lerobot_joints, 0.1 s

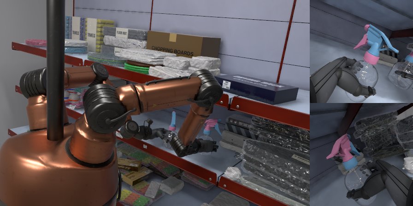R joints 26 63 10 110 -9 -70 52, 601 -217 1230, 81 50 -30, 52 -85 -1, 62, tips 12 2 104, 17 76 105, 3 77 105, -11 78 102. L joints 18 80 25 105 -23 -58 31, 555 -68 1205, 37 -87 -34, -93 -38 -4, 61, tips 12 -2 104, 18 -76 105, 3 -77 105, -10 -77 102. Torso joints 487. Camera -484 -770 1720, 75 60 -27, 64 -76 10
{"right_j1.pos": 26.2, "right_j2.pos": 62.8, "right_j3.pos": 9.8, "right_j4.pos": 110.1, "right_j5.pos": -9.3, "right_j6.pos": -70.2, "right_j7.pos": 52.1, "right_grip.pos": 77, "right_thumb_x.pos": 12.2, "right_thumb_y.pos": 1.6, "right_thumb_z.pos": 104.5, "right_index_x.pos": 17.1, "right_index_y.pos": 75.9, "right_index_z.pos": 105.2, "right_middle_x.pos": 2.7, "right_middle_y.pos": 77.0, "right_middle_z.pos": 105.1, "right_ring_x.pos": -11.0, "right_ring_y.pos": 78.2, "right_ring_z.pos": 101.7, "left_j1.pos": 17.9, "left_j2.pos": 79.9, "left_j3.pos": 24.7, "left_j4.pos": 104.8, "left_j5.pos": -22.8, "left_j6.pos": -58.1, "left_j7.pos": 30.8, "left_grip.pos": 76, "left_thumb_x.pos": 12.2, "left_thumb_y.pos": -2.0, "left_thumb_z.pos": 104.4, "left_index_x.pos": 17.7, "left_index_y.pos": -75.5, "left_index_z.pos": 105.5, "left_middle_x.pos": 3.3, "left_middle_y.pos": -76.6, "left_middle_z.pos": 105.3, "left_ring_x.pos": -10.5, "left_ring_y.pos": -76.7, "left_ring_z.pos": 102.0, "t1.pos": 487.1}

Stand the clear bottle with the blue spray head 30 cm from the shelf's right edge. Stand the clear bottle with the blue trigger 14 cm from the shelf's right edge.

{"right_j1.pos": 26.2, "right_j2.pos": 62.8, "right_j3.pos": 9.8, "right_j4.pos": 110.1, "right_j5.pos": -9.3, "right_j6.pos": -70.2, "right_j7.pos": 52.1, "right_grip.pos": 59, "right_thumb_x.pos": 12.4, "right_thumb_y.pos": 34.7, "right_thumb_z.pos": 99.8, "right_index_x.pos": 16.8, "right_index_y.pos": 59.5, "right_index_z.pos": 105.0, "right_middle_x.pos": 3.1, "right_middle_y.pos": 68.3, "right_middle_z.pos": 104.3, "right_ring_x.pos": -9.9, "right_ring_y.pos": 73.4, "right_ring_z.pos": 102.1, "left_j1.pos": 17.9, "left_j2.pos": 80.6, "left_j3.pos": 24.5, "left_j4.pos": 103.7, "left_j5.pos": -23.2, "left_j6.pos": -57.9, "left_j7.pos": 31.0, "left_grip.pos": 58, "left_thumb_x.pos": 13.6, "left_thumb_y.pos": -35.0, "left_thumb_z.pos": 100.4, "left_index_x.pos": 17.2, "left_index_y.pos": -56.6, "left_index_z.pos": 104.6, "left_middle_x.pos": 3.2, "left_middle_y.pos": -66.3, "left_middle_z.pos": 104.4, "left_ring_x.pos": -10.0, "left_ring_y.pos": -70.9, "left_ring_z.pos": 102.1, "t1.pos": 487.1}
